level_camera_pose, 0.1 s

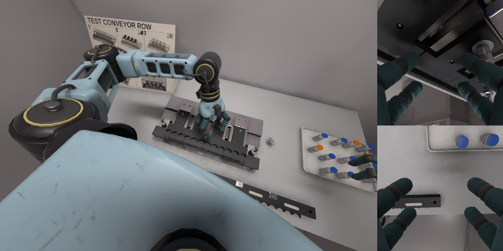R 485 355 29, 0 100 0, 94 0 -34, 56, tips 19 -36 131, 19 36 131, -19 36 131, -19 -36 131. L 90 431 198, 18 91 -38, 90 0 43, 40, tips 18 28 131, 19 -29 131, -19 -28 131, -19 28 131. Base. Camera 550, 0 90 44, 100 0 0
R621589257500600500594500466056t500500500i500500500m500500500r500500500 L523608299518591462590500543040t500500500i500500500m500500500r500500500 B500500500

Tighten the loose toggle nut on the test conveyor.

Ri500501500r500499500 L525608305518591462590500543040t500499499
